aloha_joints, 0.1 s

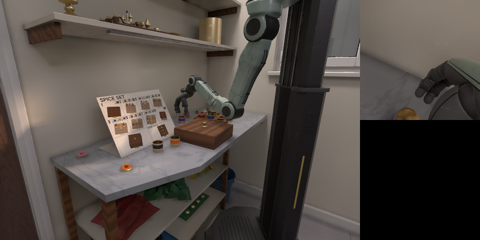R joints 51 12 108 0 -84 0, 450 -421 83, 0 0 -100, 63 -78 0, 71, tips 20 11 149, 31 100 150, 9 101 150, -13 48 80. Torso joints 665. Base. Camera 383 941 402, 6 -96 -27, -100 -6 0
[0.883, 0.216, 1.891, -0.004, -1.459, 0.007, 0.61, 0.020, 0.011, 0.149, 0.031, 0.100, 0.150, 0.009, 0.101, 0.150, -0.013, 0.048, 0.080, 0.665, 0.000, 0.000, 0.000]

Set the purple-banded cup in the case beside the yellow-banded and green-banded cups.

[0.886, 0.204, 1.876, -0.001, -1.430, 0.006, 0.59, 0.020, 0.014, 0.149, 0.031, 0.097, 0.150, 0.009, 0.099, 0.150, -0.013, 0.048, 0.080, 0.665, 0.000, 0.000, 0.000]
